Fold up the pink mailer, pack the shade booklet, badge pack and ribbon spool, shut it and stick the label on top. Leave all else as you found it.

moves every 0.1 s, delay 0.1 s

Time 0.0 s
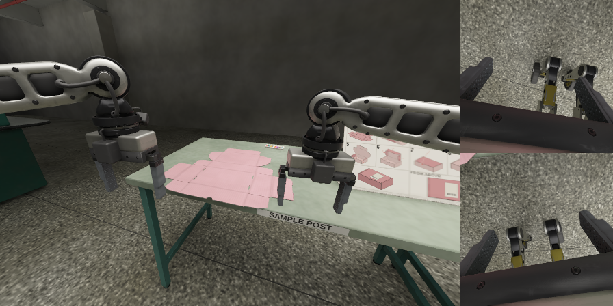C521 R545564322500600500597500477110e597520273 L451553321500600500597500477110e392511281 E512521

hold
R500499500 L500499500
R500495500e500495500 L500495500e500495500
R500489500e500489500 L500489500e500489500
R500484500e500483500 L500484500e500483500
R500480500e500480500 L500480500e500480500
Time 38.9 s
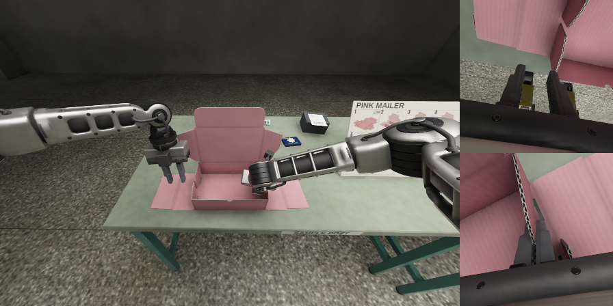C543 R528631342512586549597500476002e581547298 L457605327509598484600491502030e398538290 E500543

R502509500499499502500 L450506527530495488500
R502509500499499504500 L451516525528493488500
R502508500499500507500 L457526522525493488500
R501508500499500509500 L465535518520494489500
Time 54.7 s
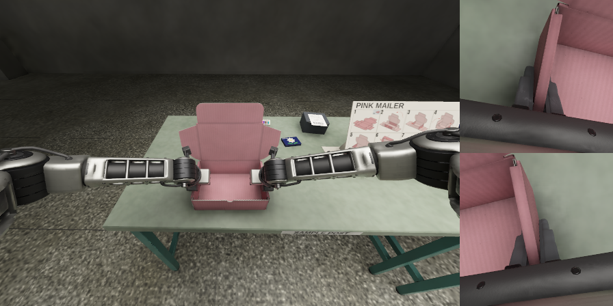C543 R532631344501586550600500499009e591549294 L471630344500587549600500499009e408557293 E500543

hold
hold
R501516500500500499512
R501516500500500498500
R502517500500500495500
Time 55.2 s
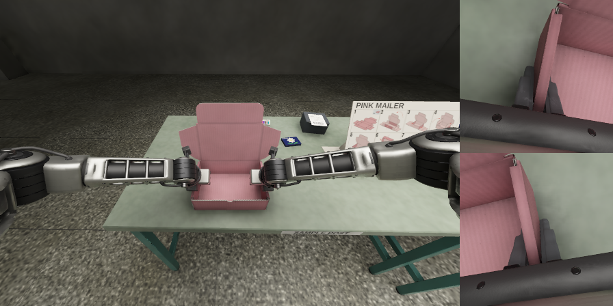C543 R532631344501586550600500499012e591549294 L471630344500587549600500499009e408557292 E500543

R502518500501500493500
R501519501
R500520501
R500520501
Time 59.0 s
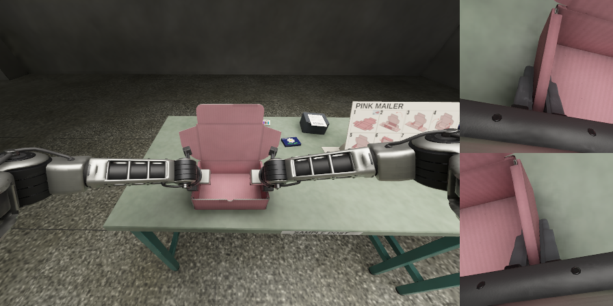C543 R532631344501586550600500499010e591549294 L471631345500586551600501499010e409558293 E500543

hold
hold
R501516500500500499511 L502514500499500500512
R501516500500500498500 L501515500499500502500
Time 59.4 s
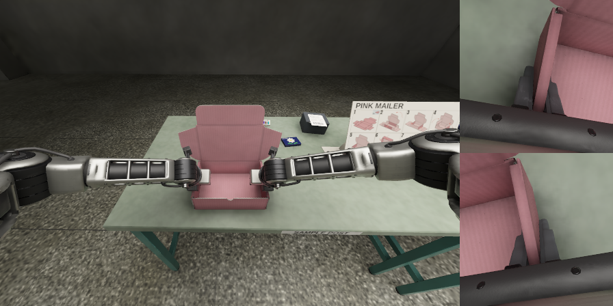C543 R532631344501587550600500499010e591549294 L471631345500586550600501499009e409558293 E500543

R502517501501500496500 L500516500500500504500
R502519501502500494500 L500517501501500506500
R502520501 L500518501501500505500
R501521501 L501520501
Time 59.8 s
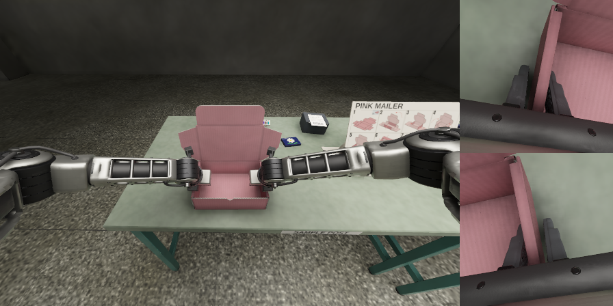C543 R533631344505587549600495499021e589549295 L470631345497587549600505498021e410558294 E500543

R501521501502501498500
hold
L501519501
hold
hold
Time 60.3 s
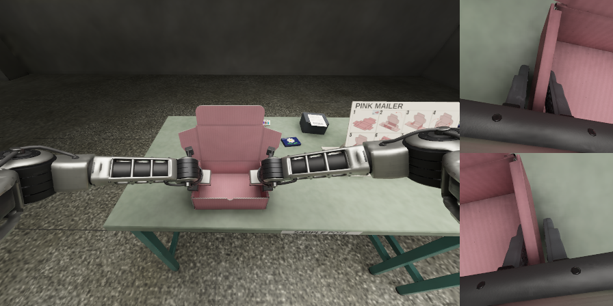C543 R533632344505588547600495500021e589549296 L471632345497588548600505497021e410557294 E500543

R500512502503501500500 L502510501503498501500
R500503502503501502500 L502501501503498499500
R500492503504501503500e506495498 L502491502503499497500
R500484503505501503500e507490498 L502483502503499497500
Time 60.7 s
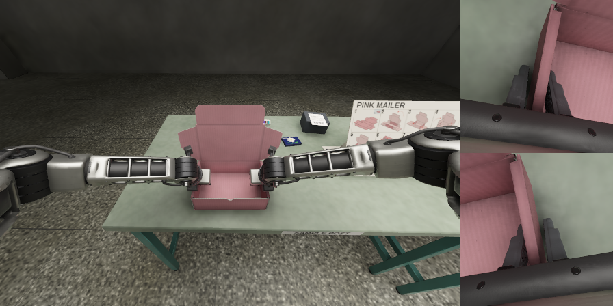C543 R532631343502588547600498499021e590548293 L471630344499588548600502498021e409557292 E500543

R499486501 L500485501
hold
R500500501
hold
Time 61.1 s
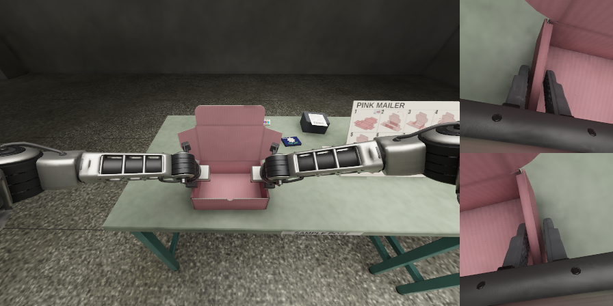C543 R532626343501587550600500499021e592546293 L471626344501587550600500499021e407555292 E500543

hold
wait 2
L500502500
hold
hold
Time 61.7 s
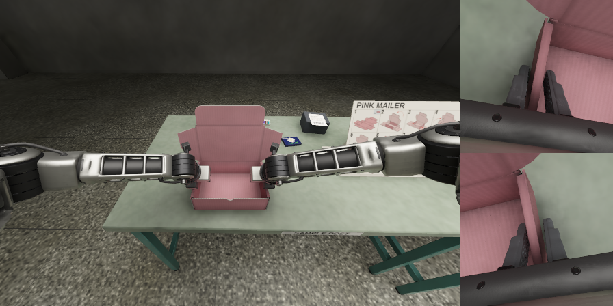C543 R532627343501586550600500499021e592546293 L471626344500587550600500499021e407555292 E500543

hold
R500483500 L500483500
R501465498499500500500 L499465498
R504456489498501500500 L495456489498499500500
R509456477496503500500 L490456477496497500500
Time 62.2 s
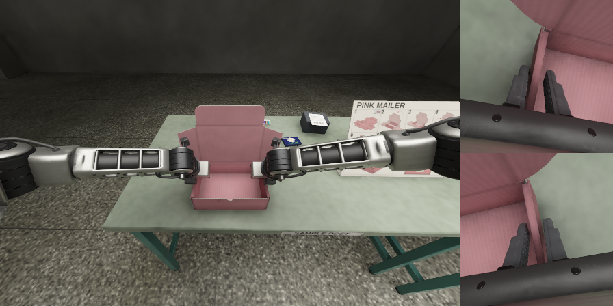C543 R532619343501587550600500499021e594541293 L471619344501587550600500498021e406551292 E500543

R515466462493504501500 L484466462493496499500
R520478449490505501500 L479478449490494499500
R523483443489506500500 L476484443489494500500
R523485444490506500500 L476485444490494500500
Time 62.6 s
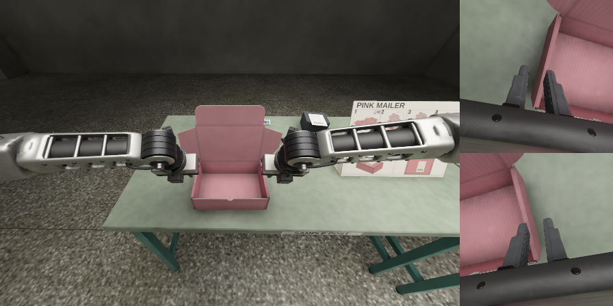C543 R538604327502591541600501493021e604533286 L464603328499591541600499504021e396543287 E500543

R519487451491506500500 L479487450491495500500
R515490460492505500500e516492482 L484490461492496500500e485490483
R509495477 L491495478495497500500
R503499493498501500500
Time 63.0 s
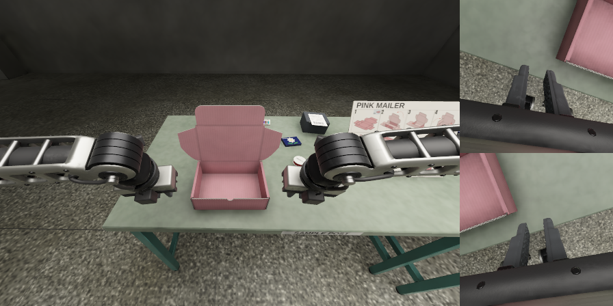C543 R545598308504595530599500486021e613529276 L456598309497595530599500511021e387539278 E500543

hold
L500501500
hold
hold
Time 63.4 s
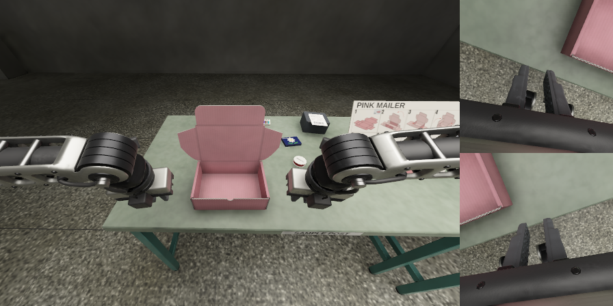C543 R547597304504596527599500485021e614529275 L455597305496596528599500513021e386539277 E500543

B497500503
B489500513
B477499526
B464499539
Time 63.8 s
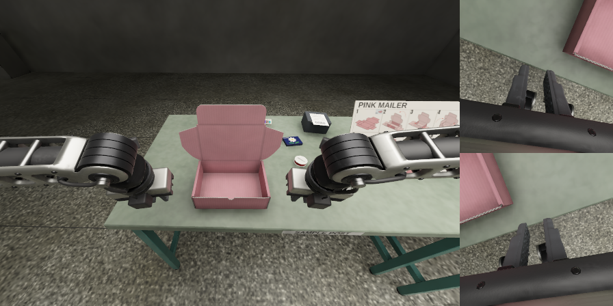C543 R547597304504596527599500485021e613529275 L454597305496596527599500513021e386539276 E500543

L499499498 B454498549
R499500499 B446497558
B441497565
B438496569
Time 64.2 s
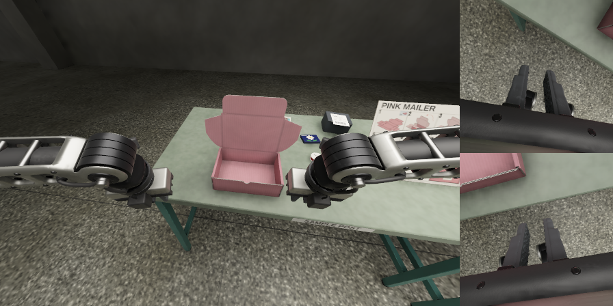C543 R547597304504596527599500484021e614529275 L454597305496596527599500513021e386539276 E500543

B437496569
B438496567
B443497563
B450497556
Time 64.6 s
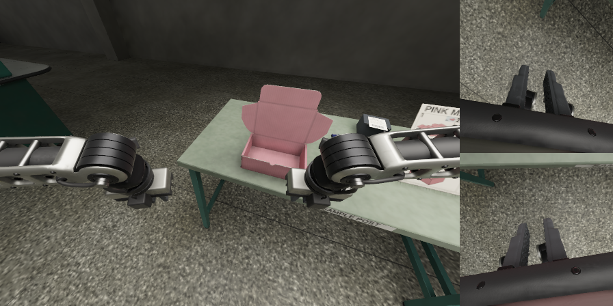C543 R547597304504596527599500484021e614529276 L454597305496596528599500513021e386539277 E500543

B459498546
R501500501 B469499534
B480499521
B493500509
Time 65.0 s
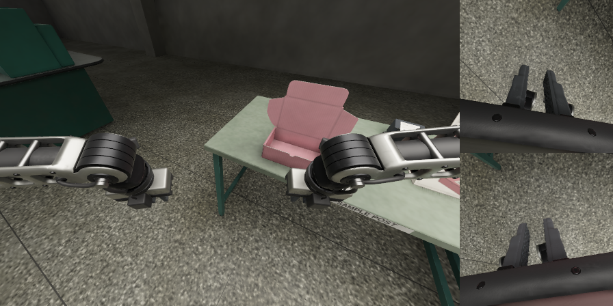C543 R547597304505596527599500484021e614529276 L454597305496596528599500513021e386539277 E500543

R501501501 L501501502 B504500506
L501501502 B513500512
B520500521
B528501530
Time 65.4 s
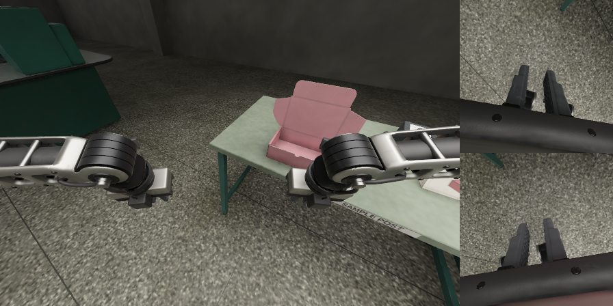C543 R547597304504596527599500485021e614529275 L454597305496596528599500513021e386539277 E500543

B535502539
L499501501 B542502547
B548502554
R499500501 B554503559
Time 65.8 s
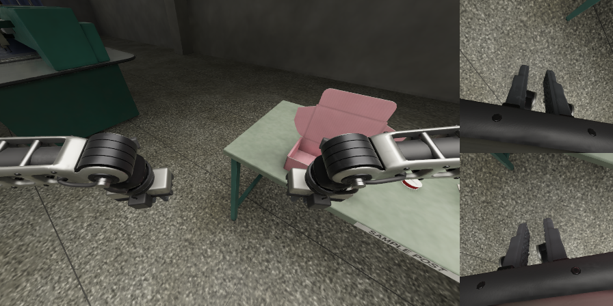C543 R547597304504596527599500485021e612529280 L454597305496596528599500513021e385539277 E500543

B559504564
R499500501500499500500 B563504569
B566504573
B568505575
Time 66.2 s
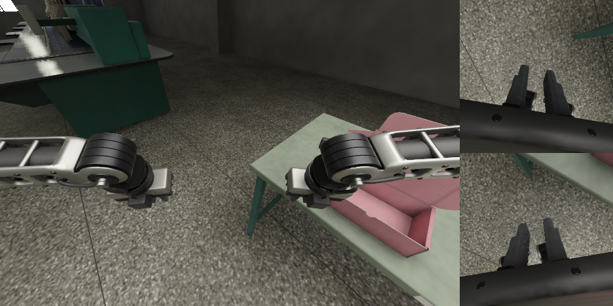C543 R547597304504596527599500485021e613529275 L454597305496596528599500513021e386539277 E500543

L499500500 B569505576
B569505576
B568505575
B566505573
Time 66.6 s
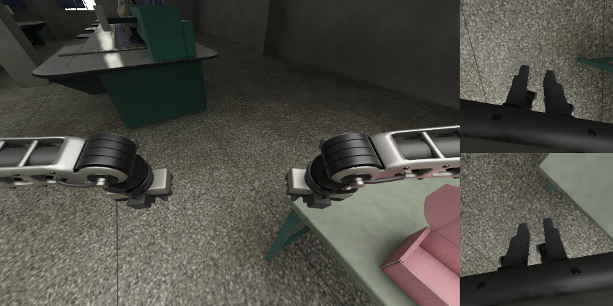C543 R547597304504596527599500485021e614529275 L454597305496596527599500513021e386539276 E500543

B564504569
B560503565
B555503561
B550503555
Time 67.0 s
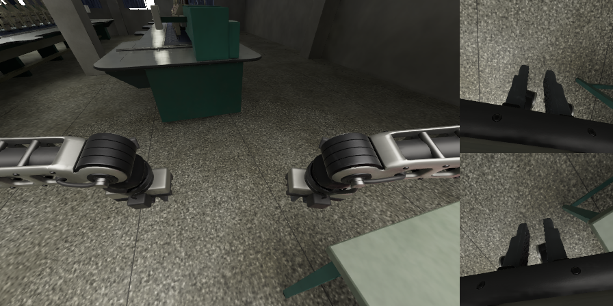C543 R547597304504596527599500485021e614529275 L454597305496596527599500513021e386539276 E500543

B544502548
B537501540
R501500499 B529501533
L501500499 B521501524
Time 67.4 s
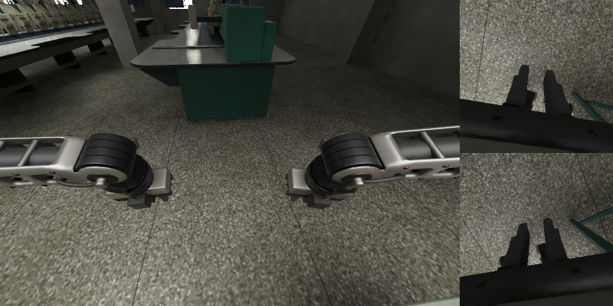C543 R547597304504596527599500485021e613529278 L454597305496596527599500513021e385539276 E500543

B514500515
R501500499500501500500 L501500500
L501499500 B504500499
B509500493
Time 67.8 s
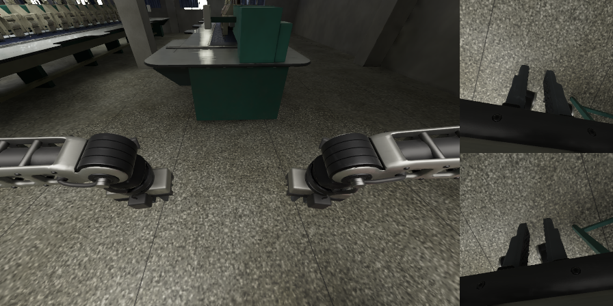C543 R547597304504596527599500485021e614529275 L455597305496596527599500513021e386539277 E500543

B517500487
B524499482
B531499477
B538499472
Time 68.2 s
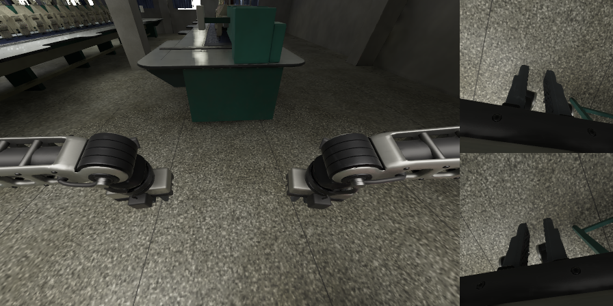C543 R547597304504596527599500484021e614529276 L455597305496596528599500513021e387539279 E500543

R500500500 B544499467
B549499463
L501500501 B554498459
B558497456
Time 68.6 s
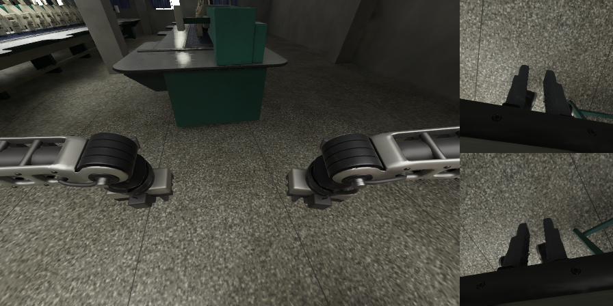C543 R547597304504596527599500484021e615529276 L455597305496596528599500513021e387539282 E500543

R501501501 B562497453
B565497451
B567497449
B569497447
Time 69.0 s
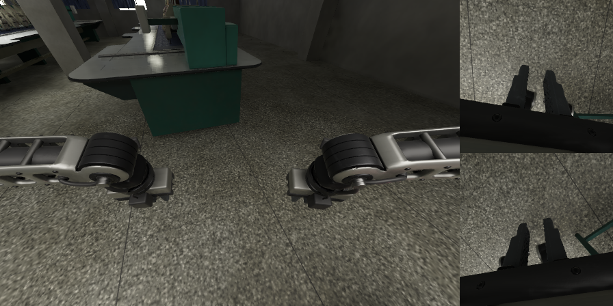C543 R547597304504596527599500484021e615529277 L455597305496596527599500513021e387539283 E500543

B570497446
B571496446
B570496447
L501500500 B569497448
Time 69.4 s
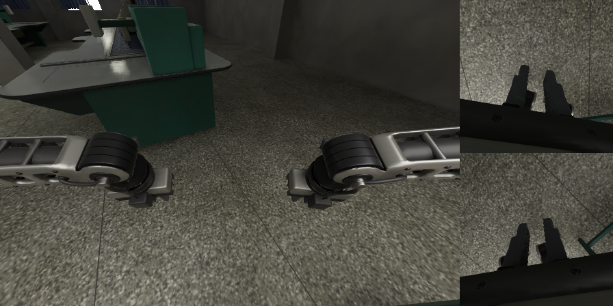C543 R547597304504596527599500484021e615529276 L455597305496596527599500513021e388539283 E500543

B567497449
B564497451
B561497454
B557498457
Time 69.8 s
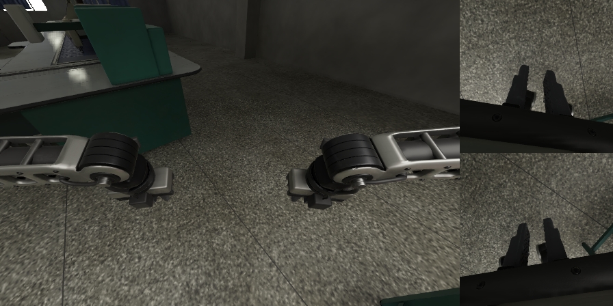C543 R547597304504596527599500484021e614529275 L455597305496596527599500513021e386539277 E500543

B552498460
B547498464
B541499468
L500500499 B535499473
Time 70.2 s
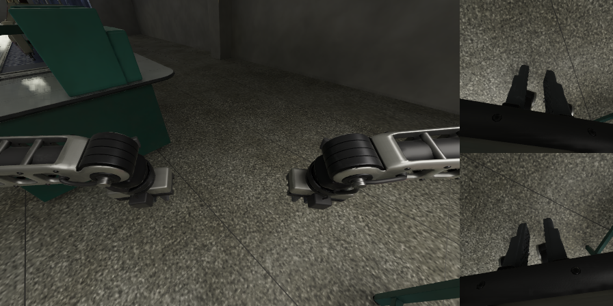C543 R547597304504596527599500484021e614529275 L455597305496596527599500513021e386539277 E500543

B529499478
B522500483
R499499500 L499499499 B515500489
B508500494
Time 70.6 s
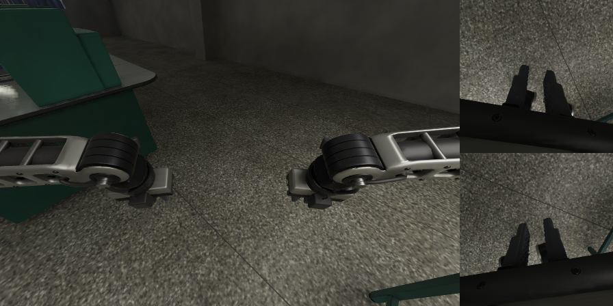C543 R547597304504596527599500485021e614529275 L455597305496596527599500513021e386539277 E500543

hold
L501500500
hold
hold
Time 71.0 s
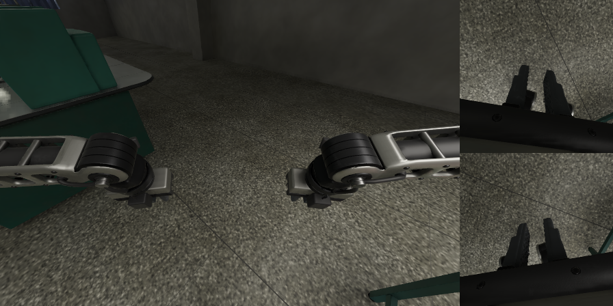C543 R547597304504596527599500484021e614529275 L455597305496596527599500513021e386539277 E500543

hold
B502500498
B508500493
B518500485
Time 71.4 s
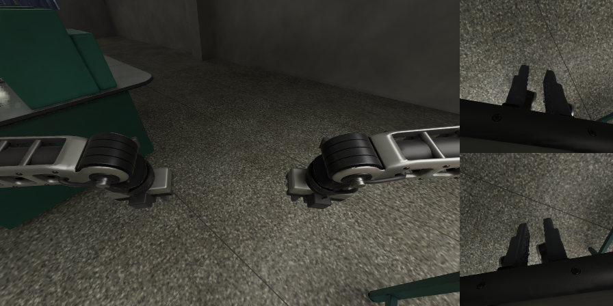C543 R547597304504596527599500484021e614529276 L455597305496596528599500513021e386539277 E500543

B528499477
B537499470
L501500501 B544499464
R501500500 B551498458
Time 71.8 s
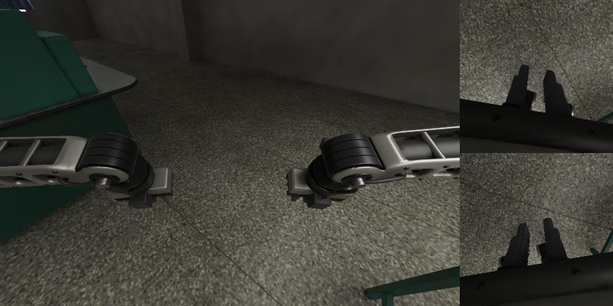C543 R547597304504596527599500484021e613529275 L455597305496596528599500513021e385539273 E500543

B557497453
B561497450
B564497447
B567497445
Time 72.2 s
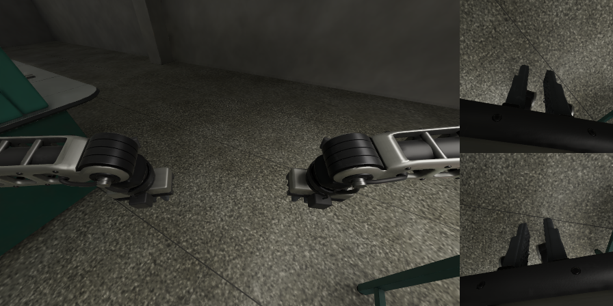C543 R547597304504596527599500484021e614529275 L455597305496596527599500513021e386539277 E500543

B568497443
B567496444
B565496446
B562497448
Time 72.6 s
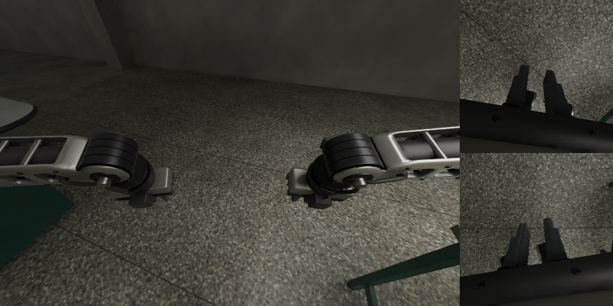C543 R547597304504596527599500484021e613529273 L455597305496596527599500513021e385539271 E500543

B558498452
B552498457
B546498462
B538498468
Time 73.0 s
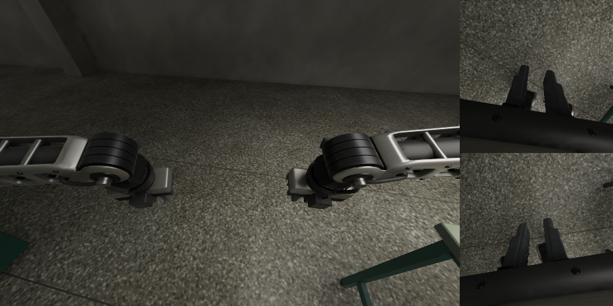C543 R547597304504596527599500484021e613529274 L455597305496596527599500513021e385539273 E500543

B530499475
B521500482
R499500500 L499500499 B512500489
B505500496
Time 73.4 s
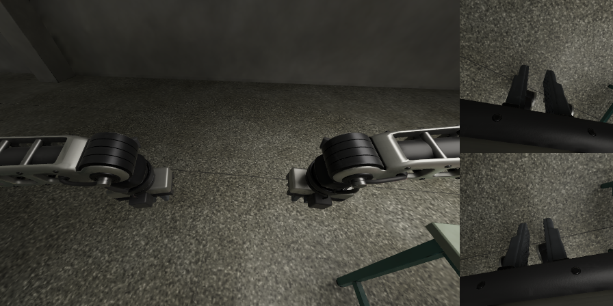C543 R547597304504596527599500485021e614529274 L455597305496596527599500513021e386539276 E500543

B503500498
B507500494
R500500500 B512500489
B518500485
